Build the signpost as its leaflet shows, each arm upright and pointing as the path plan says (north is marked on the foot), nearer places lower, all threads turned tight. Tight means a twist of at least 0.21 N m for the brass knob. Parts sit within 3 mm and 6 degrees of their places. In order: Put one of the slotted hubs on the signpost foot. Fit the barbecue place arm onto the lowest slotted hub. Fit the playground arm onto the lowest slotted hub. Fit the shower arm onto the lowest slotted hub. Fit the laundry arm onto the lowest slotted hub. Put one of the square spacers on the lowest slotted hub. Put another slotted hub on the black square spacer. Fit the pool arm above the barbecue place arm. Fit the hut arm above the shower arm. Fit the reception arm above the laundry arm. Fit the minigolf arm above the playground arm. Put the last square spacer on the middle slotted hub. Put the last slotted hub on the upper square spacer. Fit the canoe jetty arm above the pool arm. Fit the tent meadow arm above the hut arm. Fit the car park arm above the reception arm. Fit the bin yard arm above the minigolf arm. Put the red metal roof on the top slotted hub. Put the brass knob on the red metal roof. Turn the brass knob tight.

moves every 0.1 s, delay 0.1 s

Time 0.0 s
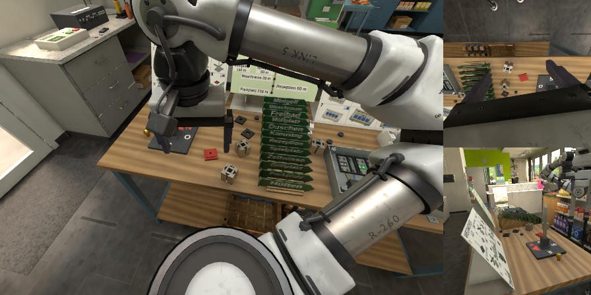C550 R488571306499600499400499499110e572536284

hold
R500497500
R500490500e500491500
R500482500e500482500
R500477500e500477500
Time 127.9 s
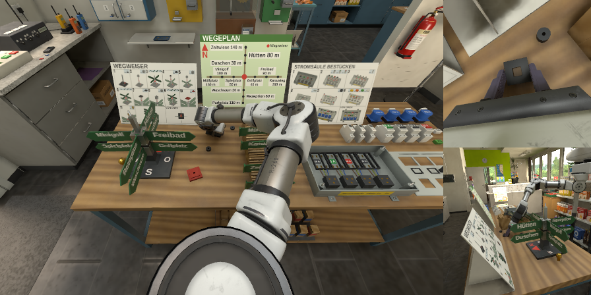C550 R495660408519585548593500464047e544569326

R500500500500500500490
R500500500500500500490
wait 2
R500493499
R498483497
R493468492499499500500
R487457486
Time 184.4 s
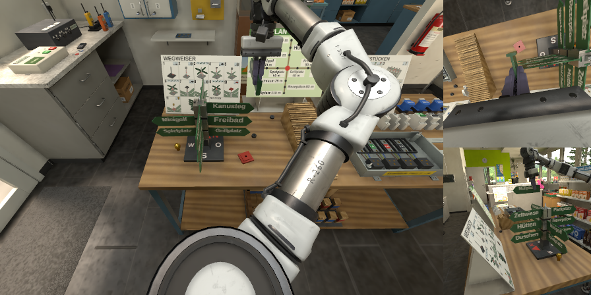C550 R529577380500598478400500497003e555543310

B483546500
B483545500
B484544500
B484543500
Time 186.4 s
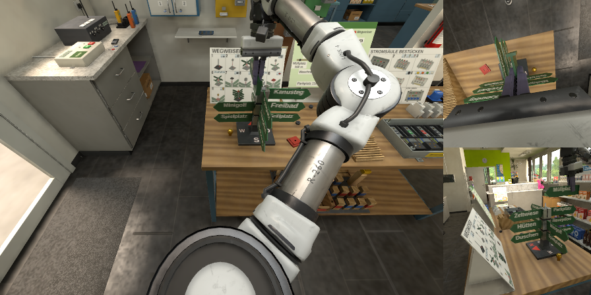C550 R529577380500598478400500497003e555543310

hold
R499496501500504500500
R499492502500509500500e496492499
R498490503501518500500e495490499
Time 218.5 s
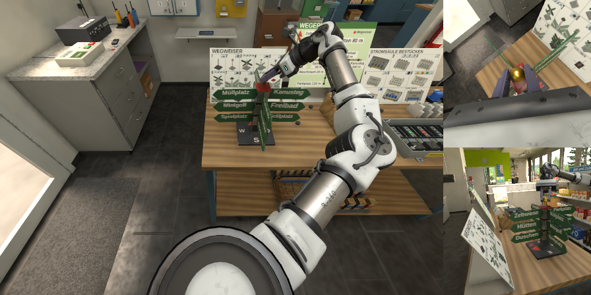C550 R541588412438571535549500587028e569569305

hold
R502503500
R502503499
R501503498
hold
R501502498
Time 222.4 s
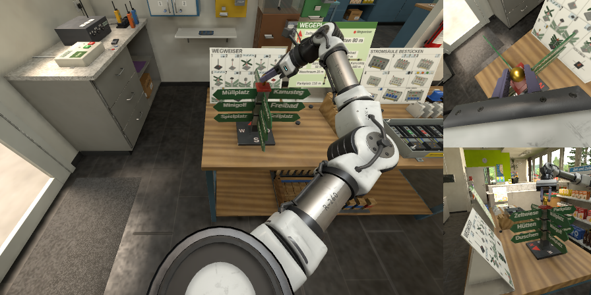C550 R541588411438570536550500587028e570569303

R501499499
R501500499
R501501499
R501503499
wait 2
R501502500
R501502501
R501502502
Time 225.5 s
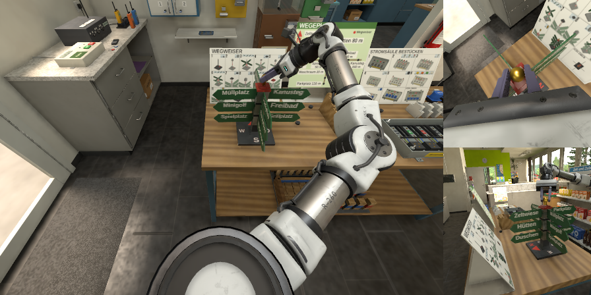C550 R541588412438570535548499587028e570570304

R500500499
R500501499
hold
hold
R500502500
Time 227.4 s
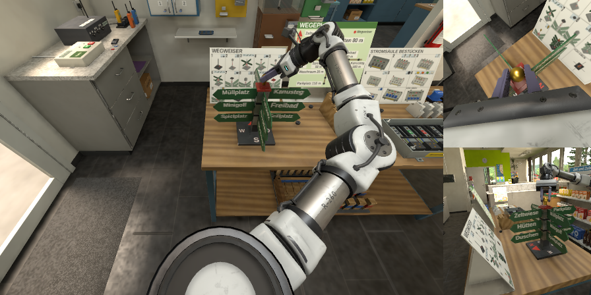C550 R541588411438570535548499588028e570569304

R503502501500500500500
R503504501500499500500
hold
R502503501
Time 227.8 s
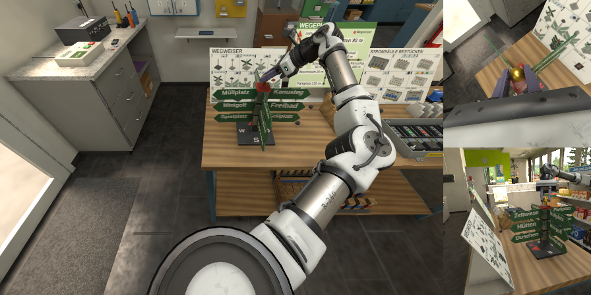C550 R541588411437570535548499588028e570570305

R501503500
hold
R500502500
R501502499500499499500
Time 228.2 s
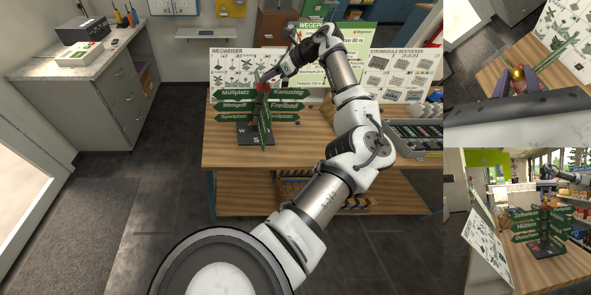C550 R541588411437569535547499588028e570570304

hold
R501502498
hold
R501502496
hold
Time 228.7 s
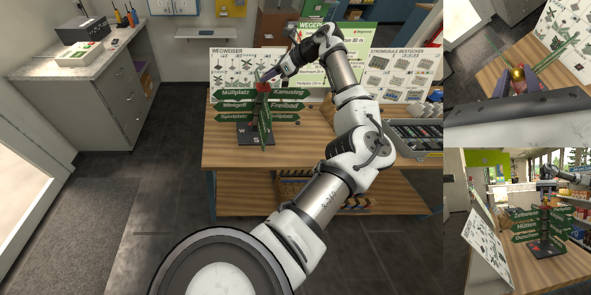C550 R541588411437570534547499588028e570570304

R501502497499500500500
R501502499499501500500
R501501501
R501501503499502500500
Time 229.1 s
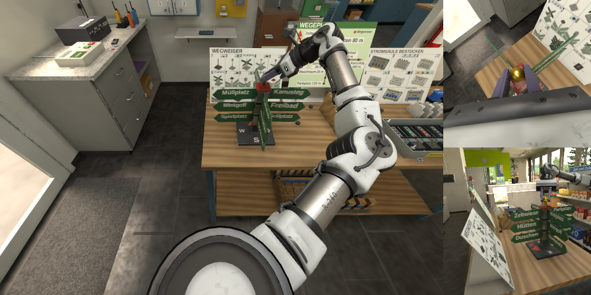C550 R541588411437569535548499588028e570570304

R501502503
R501502504
R500502503
R500500501500500500500
R500499500500499500500
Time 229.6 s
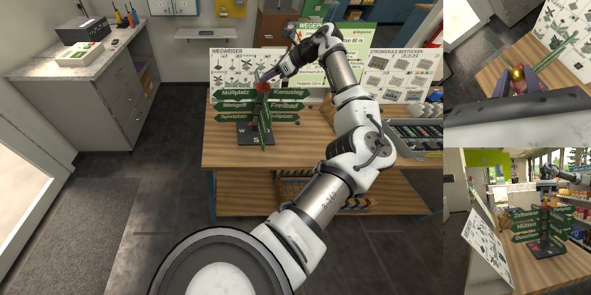C550 R541588412438570536549499587028e570570304

R500499499500498500500
R499500498
R499501498
hold
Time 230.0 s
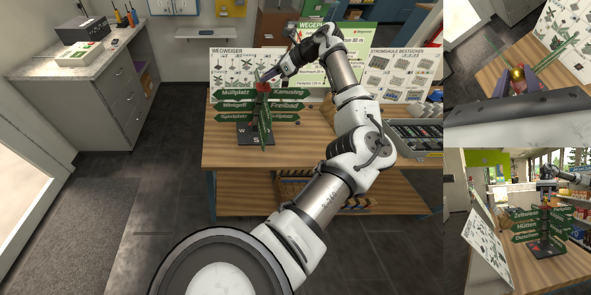C550 R541588411437570535547499588028e570570304

R500502498
R500502499499500500500
R500501500
R500499501499501500500
R500499502
R501500502500501500500
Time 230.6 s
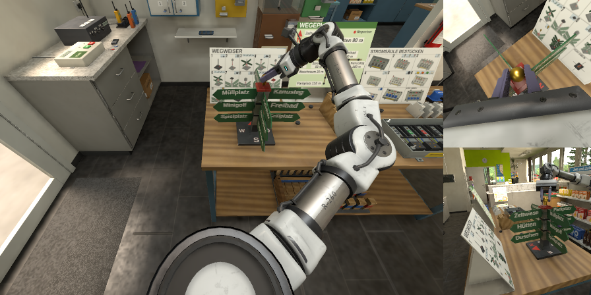C550 R541588411437570535548499588028e570570304

R501501502
R501502502500500500500
R500503502
R500504502500499500500
R500503501
R500503500
hold
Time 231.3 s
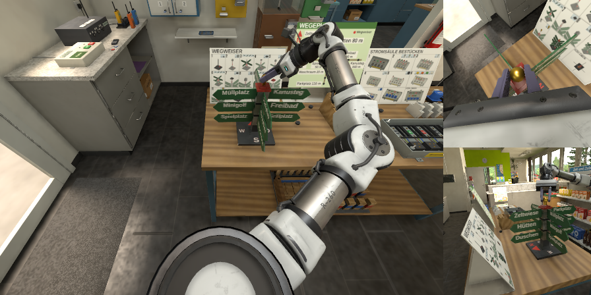C550 R541588411437570534547499588028e569570305

hold
R499503500
R498502499
R498502498
R497502498
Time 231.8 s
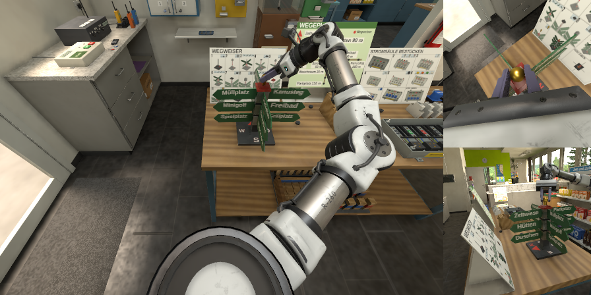C550 R541588411437570535547499588028e570570304

R496502498
hold
R497502499
hold
hold
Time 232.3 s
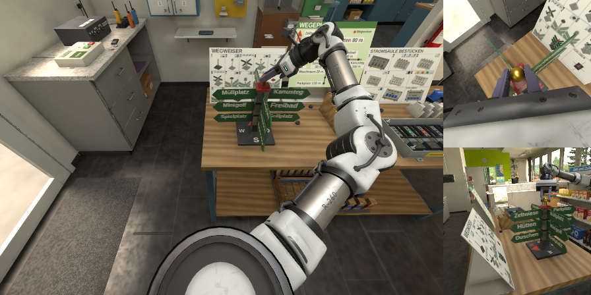C550 R541588411437570535548499588028e570570304

R500500500500500500500
hold
hold
hold
R500500500
hold
hold
hold
R500500500500500500515
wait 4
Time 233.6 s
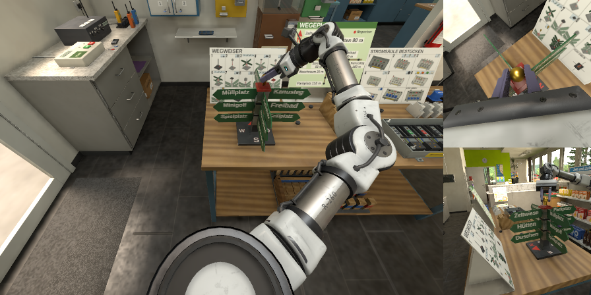C550 R541588411437570535548499588028e570570304

hold
hold
hold
hold
R499501499499496498500
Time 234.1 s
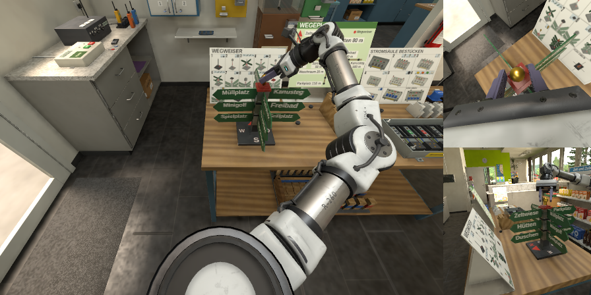C550 R541588411437570535548499588043e570570304

R497502498498492496500
R496503498496484492500
R498503498495477488500
R498500498496476487500
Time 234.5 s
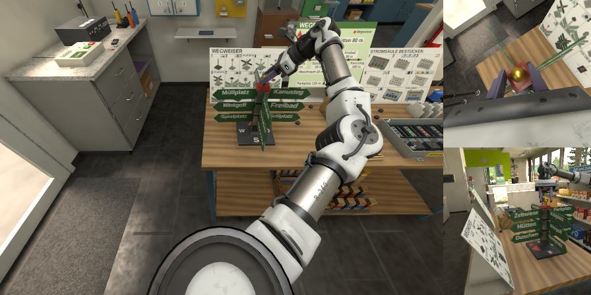C550 R540589411439576522533499595043e565567309

R499500498498480489500
R500500499499483490500
R500500498499486492500
R498500498499491495500e461492518
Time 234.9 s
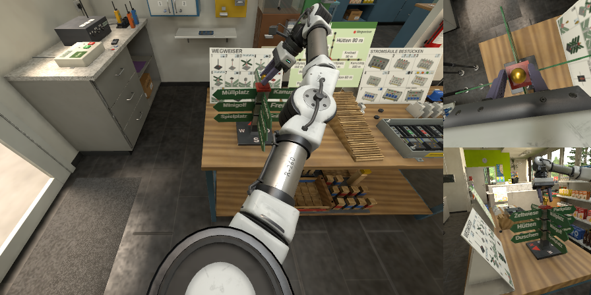C550 R540589410447585504505499600043e545559323

hold
hold
hold
hold
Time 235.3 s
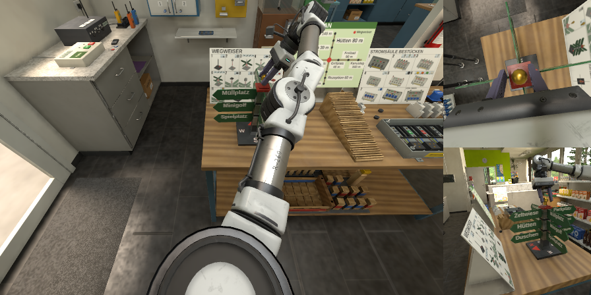C550 R540589410450587501499499600043e536557328

hold
R501500500500499495500e509500496
R502501500500497489500
R504502500502489481500
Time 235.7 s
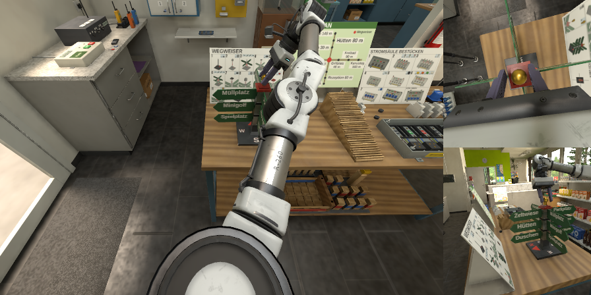C550 R541589410454589500498499600043e537557327

R504501501503480476500
R504500502505471475500
R503500502507465478500
R505501501507461484500
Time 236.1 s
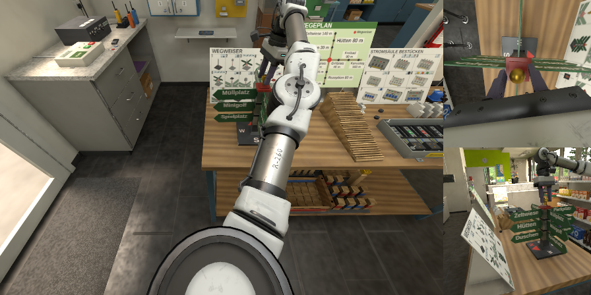C550 R542590410486599496466499594043e537554326

R504501501506459489500
R501501501504460495500
R500500501501464498500
R500500500500473500500
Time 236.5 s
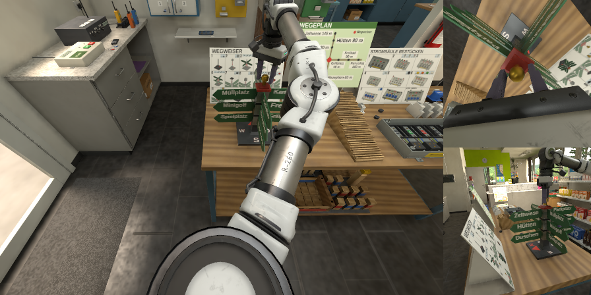C550 R543591410500600500420500560043e544553323

R500500500500482500500
hold
hold
R500500500500500500500
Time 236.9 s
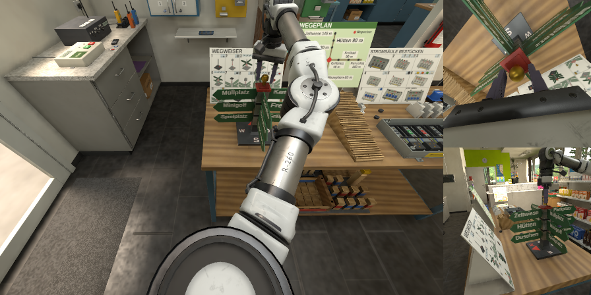C550 R543590410500600501409500541043e544553323

hold
R500500500500500500460
R500500500500500500460
R500500500500500500460
hold
R500500500500500500470
hold
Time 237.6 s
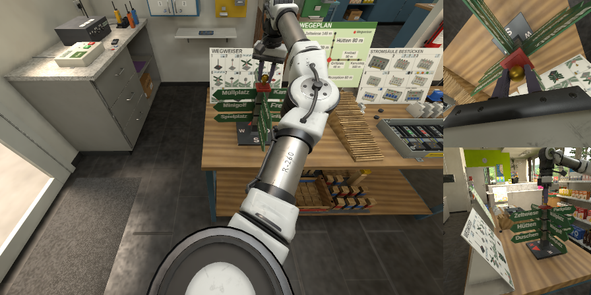C550 R543590410500600500409500541029e544553322

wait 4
R500500500500523500500
R500500500500546501500
R500500501500557501500
R500500501500557501500
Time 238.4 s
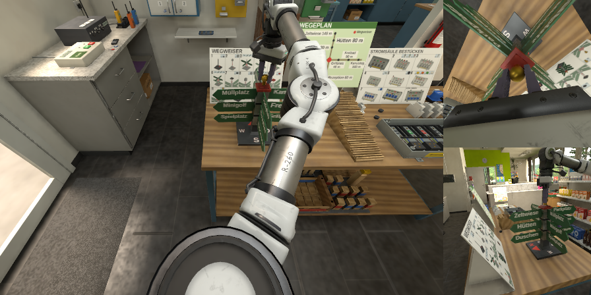C550 R543591410500600500426500567028e544553323

R500500501501557500500
R500500501501558500500
R500500501501558500500
R500500501501558500500
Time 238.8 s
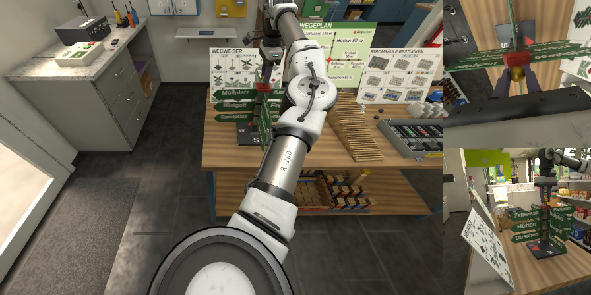C550 R543591410500600499489501599028e543553323

R500500501502557500500
R500500501502557500500
R500500501501558500500
R500500501501558500500e500495498
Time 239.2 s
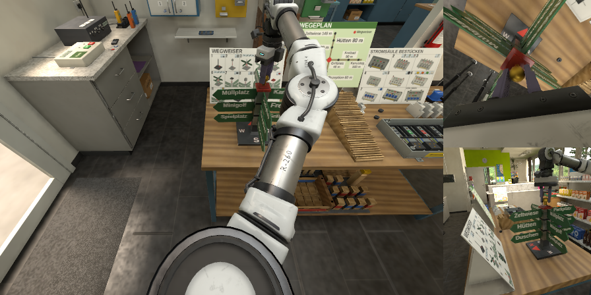C550 R543591410500600499573501568028e543552323

R500500501501558500500
R500500501501557500500
R500500501501557500500
R500500501501558500500
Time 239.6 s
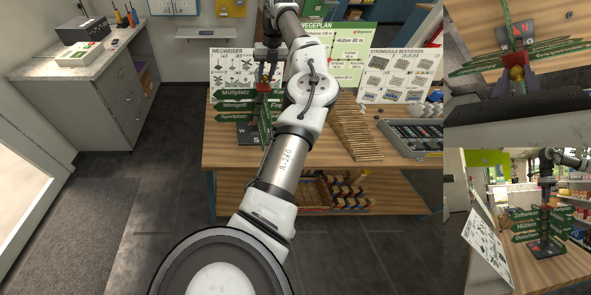C550 R543591410500600500600500491028e543551322

R500500501501558500500
R500500501501558500500
R500500501501557500500
R500500501501557501500
